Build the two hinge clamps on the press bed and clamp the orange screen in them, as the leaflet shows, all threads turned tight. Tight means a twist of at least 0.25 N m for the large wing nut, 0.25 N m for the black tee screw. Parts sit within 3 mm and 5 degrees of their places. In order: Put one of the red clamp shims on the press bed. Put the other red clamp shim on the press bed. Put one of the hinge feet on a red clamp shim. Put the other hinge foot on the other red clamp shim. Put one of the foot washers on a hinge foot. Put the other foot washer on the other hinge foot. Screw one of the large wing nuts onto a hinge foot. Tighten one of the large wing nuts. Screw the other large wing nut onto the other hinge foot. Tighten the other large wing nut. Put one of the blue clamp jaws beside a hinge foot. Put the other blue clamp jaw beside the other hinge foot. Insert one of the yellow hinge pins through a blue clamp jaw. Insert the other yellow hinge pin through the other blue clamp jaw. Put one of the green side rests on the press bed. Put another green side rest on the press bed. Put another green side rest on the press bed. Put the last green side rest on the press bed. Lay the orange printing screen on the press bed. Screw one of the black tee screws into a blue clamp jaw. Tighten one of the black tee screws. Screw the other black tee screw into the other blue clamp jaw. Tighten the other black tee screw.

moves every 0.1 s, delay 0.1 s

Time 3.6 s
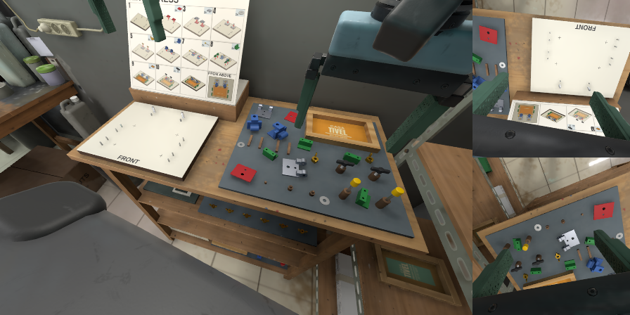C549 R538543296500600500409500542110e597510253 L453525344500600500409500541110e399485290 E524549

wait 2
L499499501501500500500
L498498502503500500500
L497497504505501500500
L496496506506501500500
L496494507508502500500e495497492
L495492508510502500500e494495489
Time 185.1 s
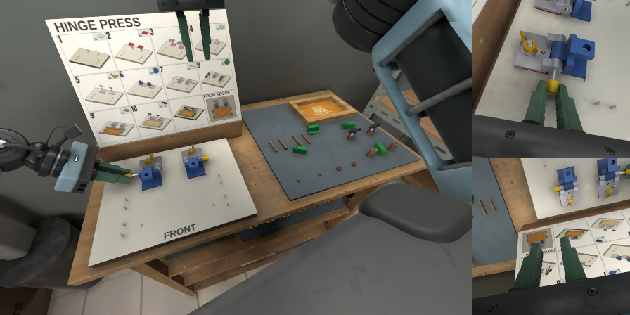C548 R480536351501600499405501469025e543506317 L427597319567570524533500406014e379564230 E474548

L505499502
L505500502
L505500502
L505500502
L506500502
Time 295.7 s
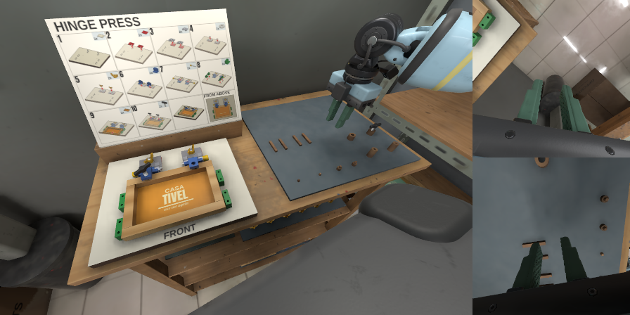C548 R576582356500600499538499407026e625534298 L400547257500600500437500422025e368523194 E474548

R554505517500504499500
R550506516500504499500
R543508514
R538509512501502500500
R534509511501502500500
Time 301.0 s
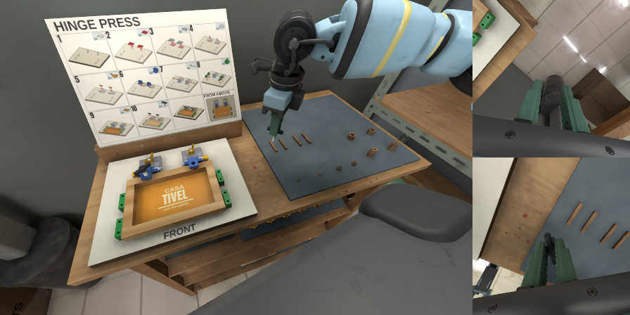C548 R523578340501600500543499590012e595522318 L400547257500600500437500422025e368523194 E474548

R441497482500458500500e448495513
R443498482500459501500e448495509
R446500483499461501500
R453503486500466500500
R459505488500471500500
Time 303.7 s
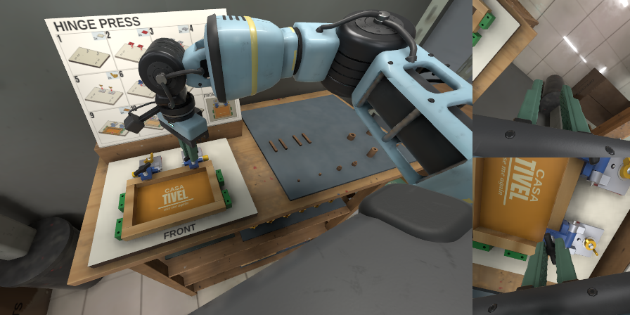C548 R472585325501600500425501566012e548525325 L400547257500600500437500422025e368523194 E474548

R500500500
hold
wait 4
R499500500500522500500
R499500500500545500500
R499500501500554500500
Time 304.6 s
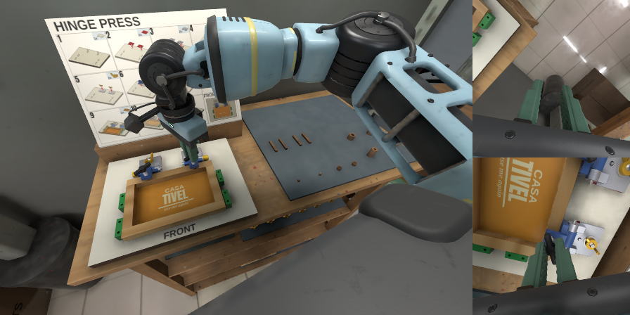C548 R472585325501600500433501575012e548525325 L400547257500600500437500422025e368523194 E474548

R500500501500554500500e499492498
R500500501500555500500
R500500501501554500500
R500500501500554500500
R500500501500555500500
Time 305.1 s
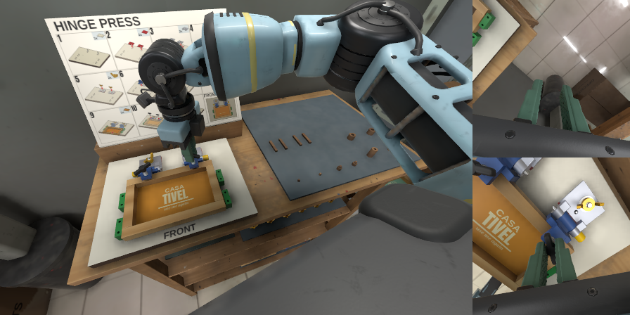C548 R472585325501600499527500596012e547522324 L400547257500600500437500422025e368523194 E474548

R500500501500554500500e499490497
R500500501501554500500
R500500501501554500500
R501500501500555500500
R501500501500555500500
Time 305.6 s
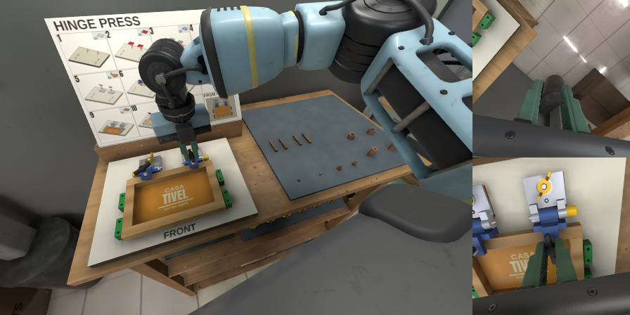C548 R472585325501600499596500529012e547518323 L400547257500600500437500422025e368523194 E474548

R501500501500554500500e499488496
R501500501500554500500
R501500501500551499510
R500500501501532499508
R500500501501512500500
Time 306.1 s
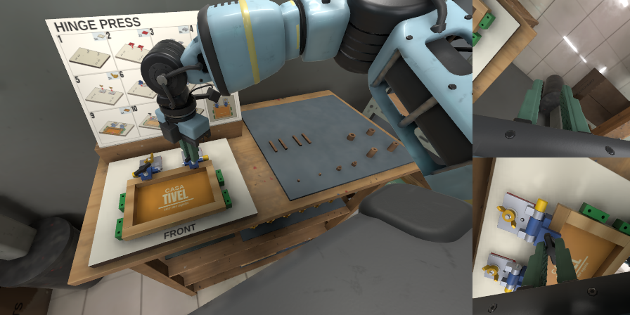C548 R472586325500600499577499436012e546513321 L400548257500600500437500422025e368523194 E474548

hold
R500499499500498500500
R500491499500492500500
R500484500500483500500
R500487500500469500500
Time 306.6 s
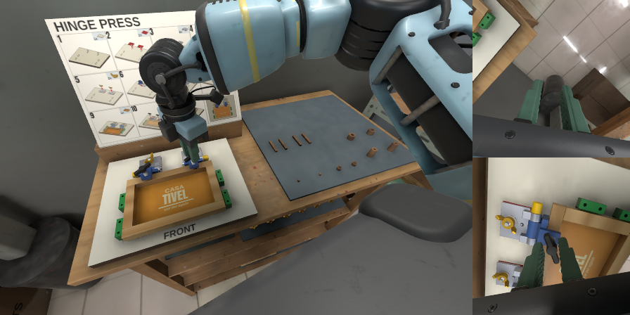C548 R472584325500600500573499431020e546512320 L400548257500600500437500422025e368523194 E474548

R500495500500457500500
R500500500500452500500
R500501500500451500500e501508503
R500501500500451500500
R500500500500451500500
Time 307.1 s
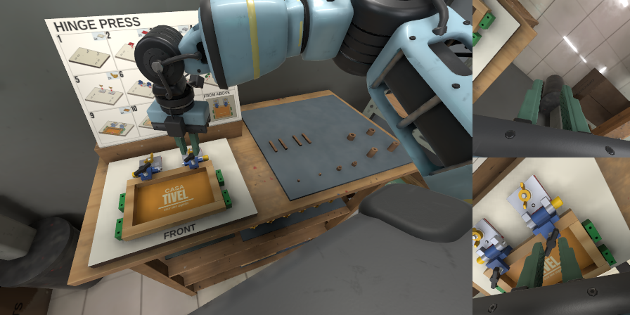C548 R472581325500600499600500500020e547515322 L400547257500600500437500422025e368523194 E474548

R500500500500451500500
R500500500500451500500e501506502
R500500500500451500500
R499500500500451500500
R500500500500451500500
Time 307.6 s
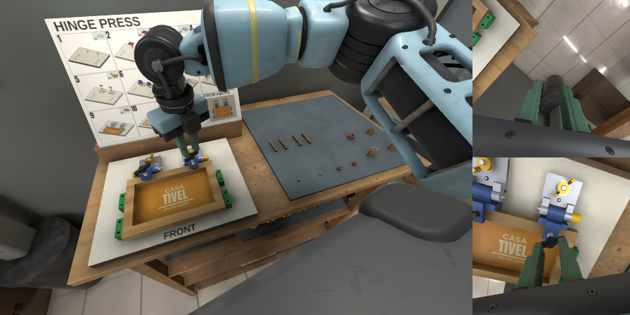C548 R472581325501600499561500579020e548519323 L400547257500600500437500422025e368523194 E474548

R500500499500451501500e501506502
R500500500500451501500
R500500500500451500500
R500501500500451500500
R499502500500452500500e500505501
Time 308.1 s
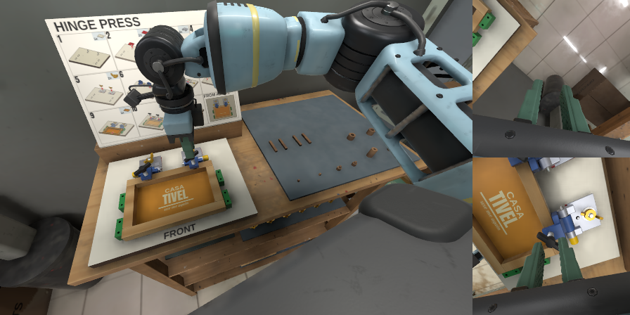C548 R472581325501600499476501597020e548523324 L400547257500600500437500422025e368523194 E474548

R500509500500463500500
R500516499500475500500
R500513500500488500500
hold
R500500500
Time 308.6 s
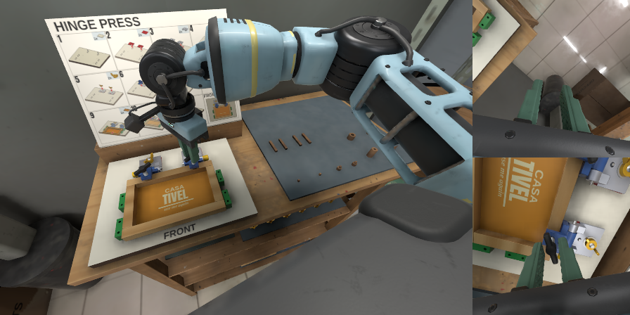C548 R472586325501600499426501567020e548527325 L400547257500600500437500422025e368523194 E474548

hold
R500500500500500500480
R500500500
hold
hold
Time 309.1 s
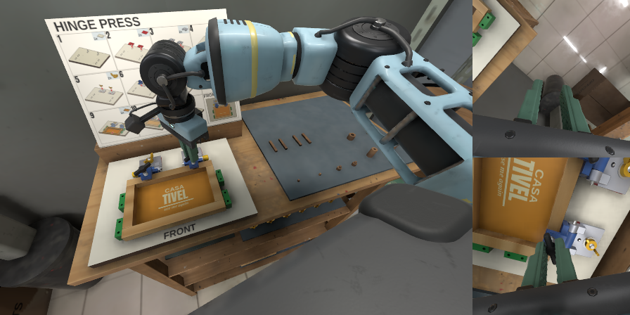C548 R472586325501600500426501567012e548527325 L400547257500600500437500422025e368523194 E474548

R500500500500504500500
R500500500500522500500
R500500500500542500500e501495499
R500500501500552500500
R500500501500554500500
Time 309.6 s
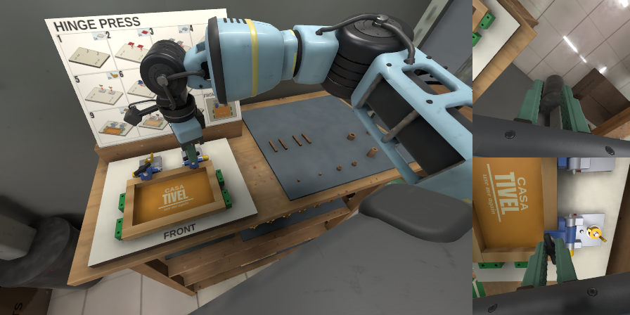C548 R472586325500600500459500591012e548526325 L400547257500600500437500422025e368523194 E474548

R500500501500555500500e501491498
R500500501500555500500
R501500501500554500500
R501500501500554500500
R501500501500554500500
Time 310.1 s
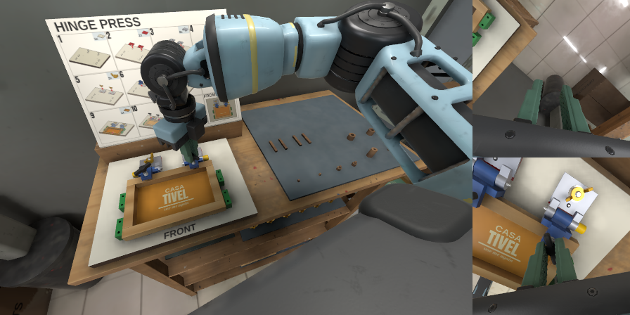C548 R472586325500600499555500583012e548523324 L400548257500600500437500422025e368523194 E474548

R501500500501554500500e499490497
R501500500501555500500
R501500500500554500500
R501500500500554500500
R501500500500554500500e498488496
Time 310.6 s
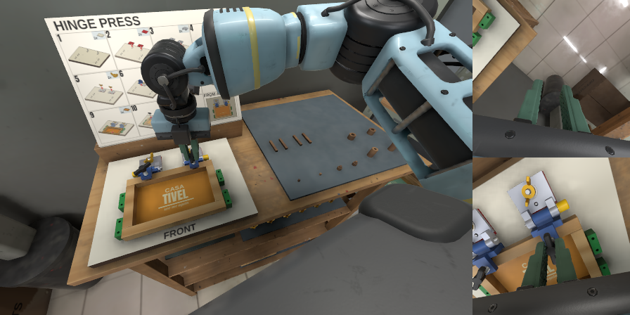C548 R472586325500600500600500498012e548519323 L400547257500600500437500422025e368523194 E474548

R500500500500554500500
R500500500500550499510
R500500500500532500508
hold
R501500500500502500500
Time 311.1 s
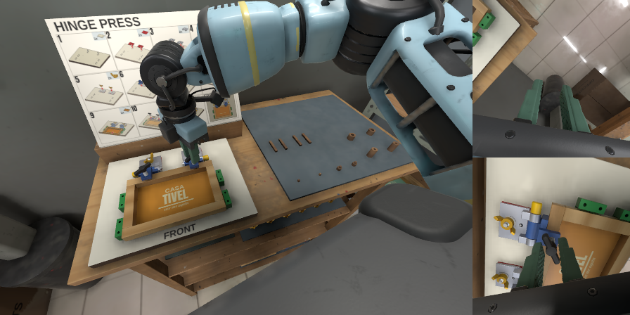C548 R472586325500600500569500428020e547514321 L400547257500600500437500422025e368523194 E474548

R500498500500499500500
R500491500500492500500
R500484500500482500500
R500488500500468500500
R500495500500456500500
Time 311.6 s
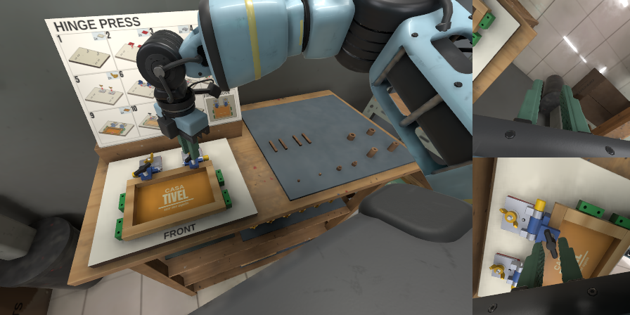C548 R472581325500600500581500442020e547513321 L400547257500600500437500422025e368523194 E474548

R500500500500450500500
R500500500500449500500e499506502
R500501500500449499500
R499500500501449500500
R499500500500449500500
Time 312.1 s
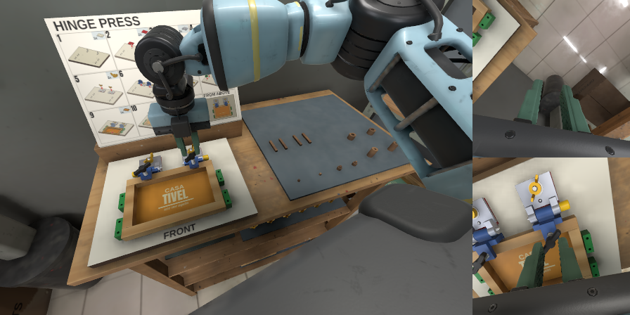C548 R472581325501600500595499530020e548517322 L400547257500600500437500422025e368523194 E474548

R500500500500449500500
R500500500500449500500
R501500500500450500500e502506502
R500500500500450500500
R500500500500449500500
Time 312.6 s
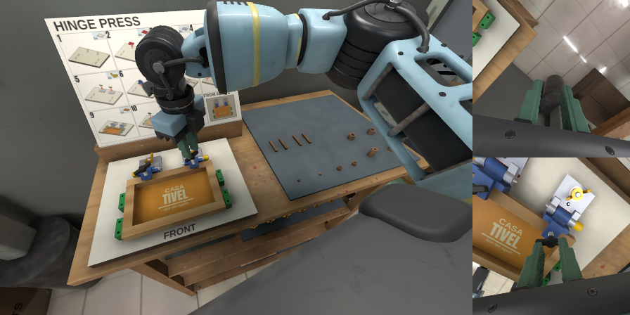C548 R472581325500600500532500595020e548522324 L400547257500600500437500422025e368523194 E474548

R500501500500449500500e500504501
R500500500500449500500
R500500500500449500500
R500502500500451500500
R500509500500463500500
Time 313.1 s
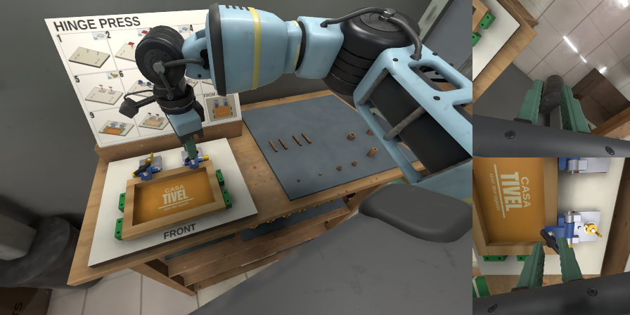C548 R472581325500600500441500581020e548525325 L400547257500600500437500422025e368523194 E474548

R500516500500476500500
R500513500500488500500
R500505500500496500500
hold
hold
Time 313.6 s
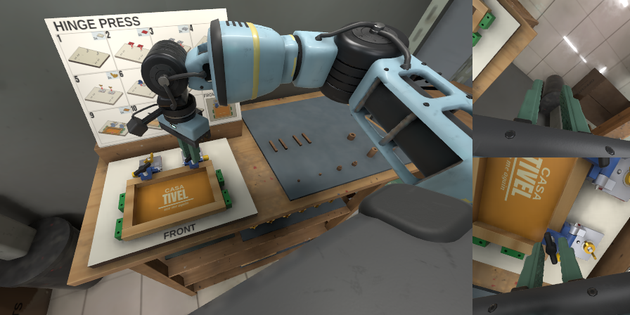C548 R472586325500600500419500559020e548529326 L400547257500600500437500422025e368523194 E474548

R500500500500500500480
hold
hold
hold
R500500500500512500500
R500500500500534500500e501495499
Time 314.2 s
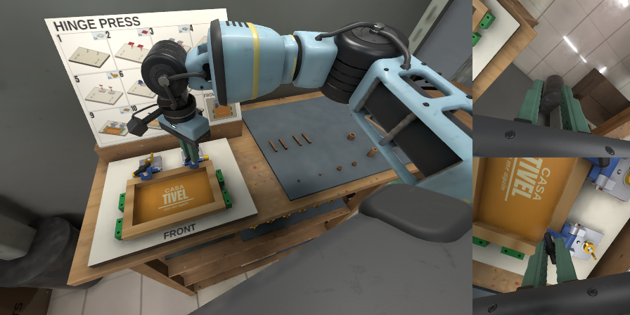C548 R472586325500600500419500559012e548529325 L400547257500600500437500422025e368523194 E474548

R500500500500550500500
R500500500500555500500
R500500500500556500500e499491498
R500500500500556500500
R500500500500556500500
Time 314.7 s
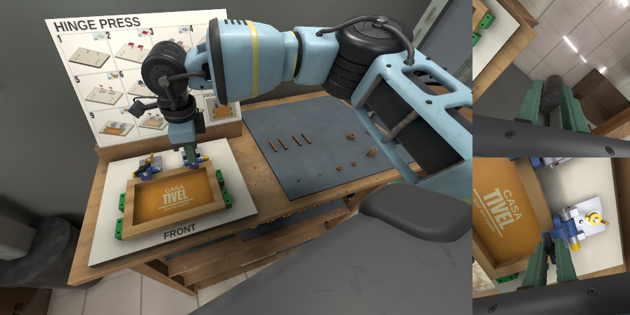C548 R472586325500600500491500600012e548526325 L400547257500600500437500422025e368523194 E474548

R500500500500556500500
R500500500500556500500
R500500500500555500500
R500500500500556500500e497490497
R500500501500557500500
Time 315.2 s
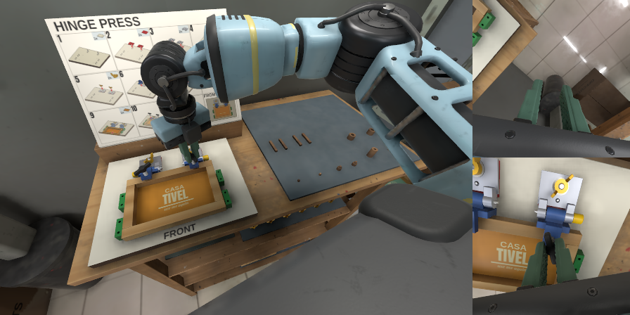C548 R472586325501600500580500559012e548523324 L400547257500600500437500422025e368523194 E474548

R500500501500556500500
R500500501500555500500
R500500501500555500500
R500500501500556500500
R500500501500543500510e499491497
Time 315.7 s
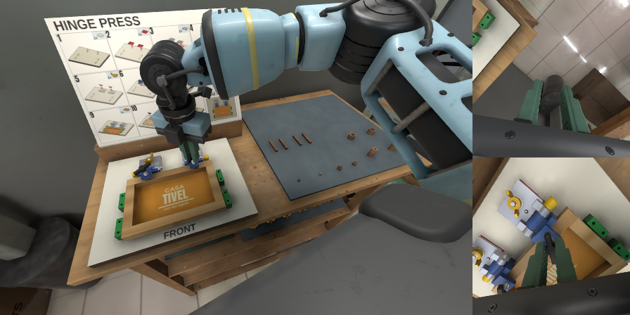C548 R472586325501600499592499460012e547518323 L400547257500600500437500422025e368523194 E474548

R500500501500522500508
hold
hold
R500495499500495500500
R500486499500488500500
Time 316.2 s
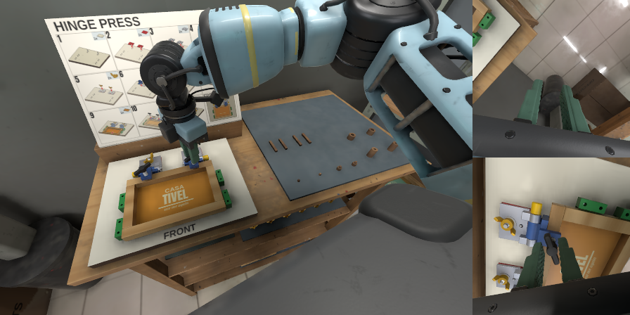C548 R472586325501600499569499428020e547516322 L400547257500600500437500422025e368523194 E474548

R500484500500476500500
R500492500500462500500
R500499500500454500500
R500500500500451500500
R500500500500450500500e501506502
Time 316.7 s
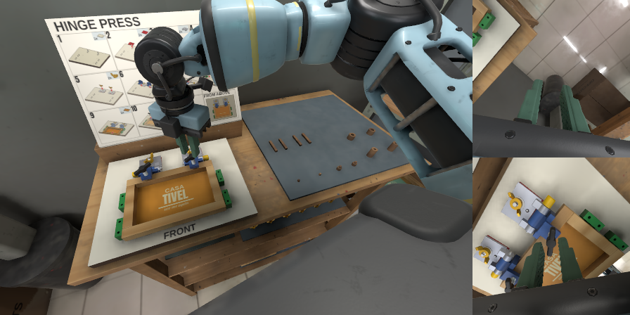C548 R472581325501600499596499473020e547517323 L400547257500600500437500422025e368523194 E474548

R500501500500451500500
R500500500500451500500
R500500500500451500500
R500500500500450500500
R500500500500450501500e502503501
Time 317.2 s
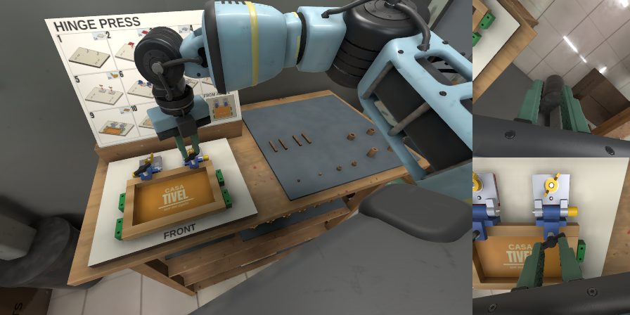C548 R472581325501600500580499560020e548521324 L400547257500600500437500422025e368523194 E474548

R500500500500450501500
R501500500500451500500
R501500500500451500500
R500500500500451500500
R500500500500450500500
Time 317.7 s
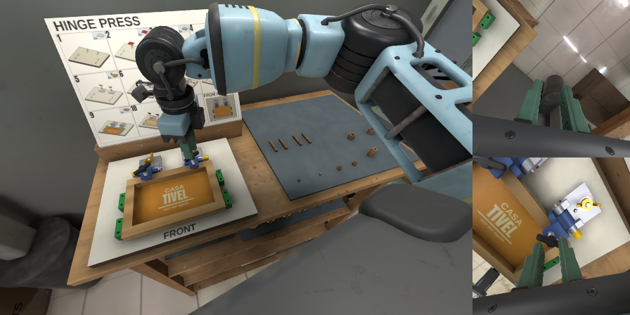C548 R472581325500600500501500600020e548524325 L400547257500600500437500422025e368523194 E474548

R499500500500450500500e499502500
R500505500500457500500
R500514499500470500500
R500515500500482500500
R500509501500492500500
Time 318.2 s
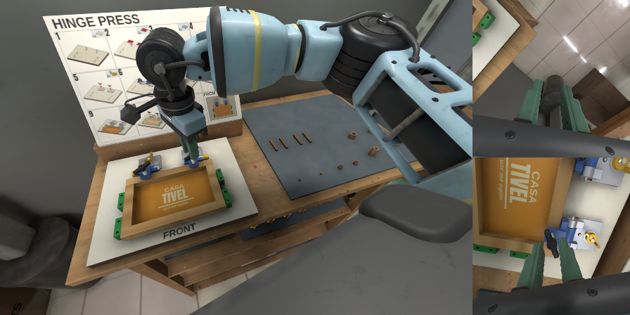C548 R472583324501600499429501571020e548526325 L400546257500600500437500422025e368522194 E474548

R500502500
hold
hold
R500500500500500500480
hold
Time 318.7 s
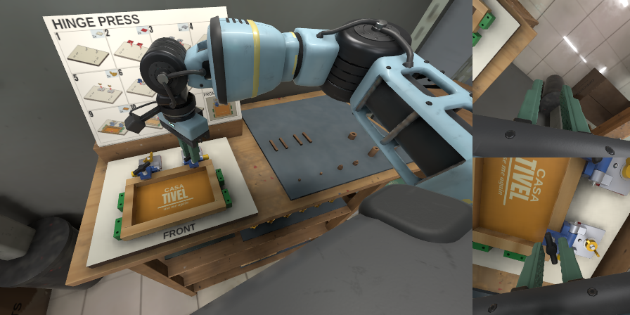C548 R472585324501600499424501565020e548528325 L400546257500600500437500422025e368522194 E474548

hold
hold
R500500500500513500500
R500500500500534500500
R500500500500549500500
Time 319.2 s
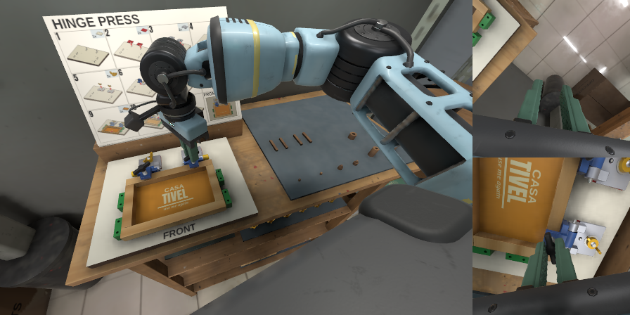C548 R472585325500600499434501575012e548528325 L400546257500600500437500422025e368522194 E474548

R500500500500554500500
R500500500500554500500e499491498
R500500500500554500500
R500500500500555500500
R500500500500555500500
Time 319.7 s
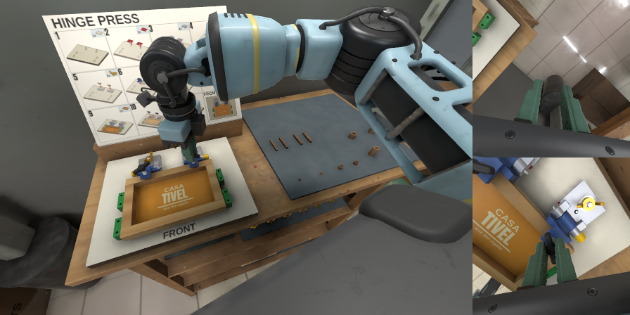C548 R472585324500600500527500596012e548524324 L400546256500600500437500422025e368522194 E474548

R500500500500554500500
R500500500500554500500
R500500500500554500500e498492498
R500500500500555500500
R500500500500555500500
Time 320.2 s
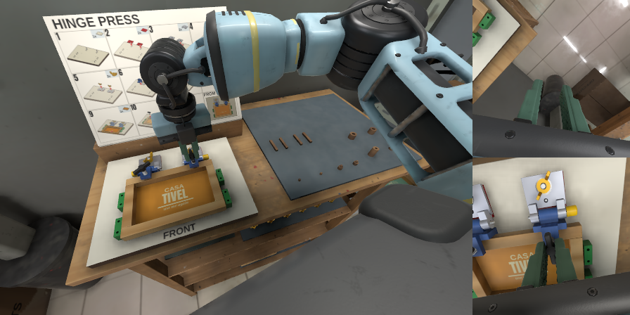C548 R472585325500600500596500529012e548522324 L400546257500600500437500422025e368523194 E474548

R500500500500555500500e499491497
R500500500500554500500
R500500500500555500500
R500500501500543500510
R500500500500521500508
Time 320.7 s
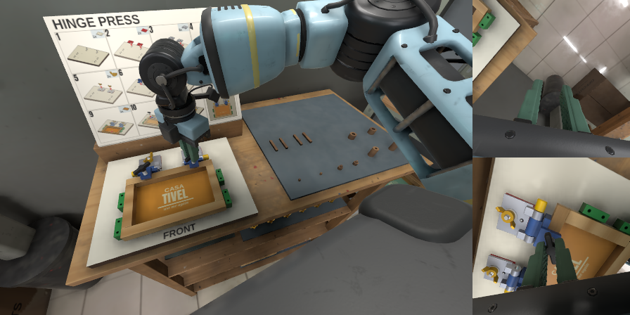C548 R472585324501600500576499435012e547517322 L400546257500600500437500422025e368523194 E474548

R500500500
hold
R500495500500495500500
R500486500500488500500
R500485500500476500500
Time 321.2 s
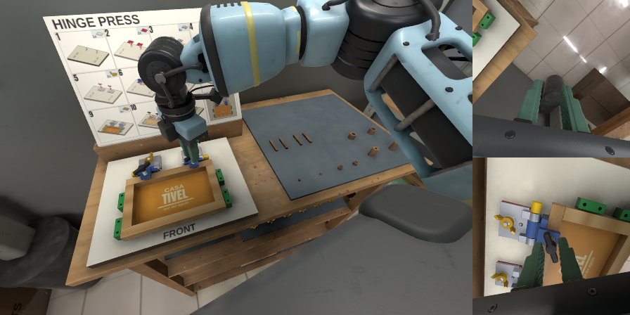C548 R472584324501600500572499431020e547517322 L400546257500600500437500422025e368522194 E474548

R500492500500462500500e501500500
R500499500500453500500e500503501
R500500500500450500500
R500500500500450500500
R500500500500450500500
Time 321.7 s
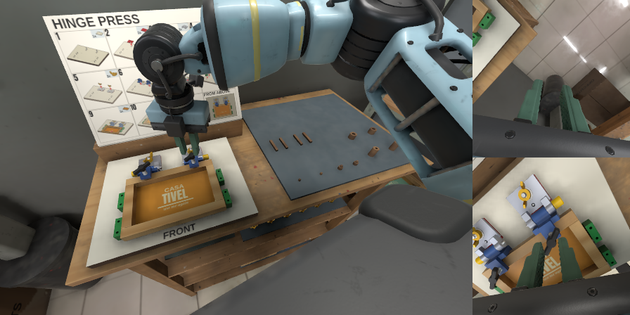C548 R472580324501600500600499500020e548517322 L400546257500600500437500422025e368522194 E474548

R500500500500450500500
R500500500500450500500
R500500500500450500500
R500500500500451500500e500504501
R500500500500450500500
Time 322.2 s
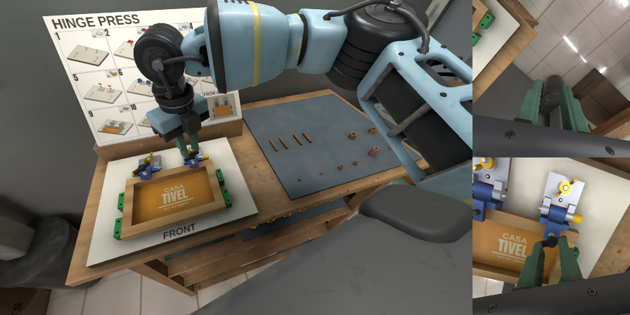C548 R472580324500600500560500580020e548522324 L400546257500600500437500422025e368522194 E474548

R500500500500450500500
R500500500500450500500
R500500500500450500500
R500500500500450500500e500504501
R500501500500451500500
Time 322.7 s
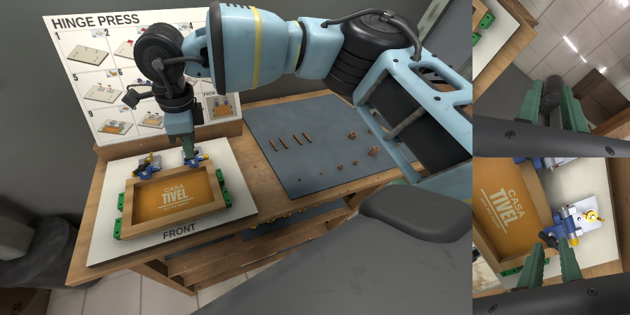C548 R472580324501600500472501596020e548525325 L400546257500600500437500422025e368522194 E474548

R500505500500457500500
R501514500500469500500
R500515500500482500500
R500509500500492500500
hold
